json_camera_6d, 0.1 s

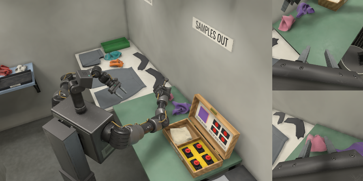R 255 -12 2032, 39 -4 92, 91 21 -37, 44. L -104 36 2007, 73 66 16, -55 71 -44, 50. Base. Camera 1376, -9 -78 -61
{"right": {"position": [0.255, -0.012, 2.032], "rotation": [0.179, -0.977, -0.118, 0.905, 0.210, -0.369], "gripper": 0.044}, "left": {"position": [-0.104, 0.036, 2.007], "rotation": [0.402, -0.235, -0.885, -0.551, 0.709, -0.439], "gripper": 0.050}, "base": [0.000, 0.000, 0.000]}

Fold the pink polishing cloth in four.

{"right": {"position": [0.258, -0.004, 2.041], "rotation": [0.242, -0.956, -0.165, 0.897, 0.285, -0.337], "gripper": 0.047}, "left": {"position": [-0.104, 0.036, 2.007], "rotation": [0.402, -0.236, -0.885, -0.552, 0.709, -0.439], "gripper": 0.050}, "base": [0.000, 0.000, 0.000]}
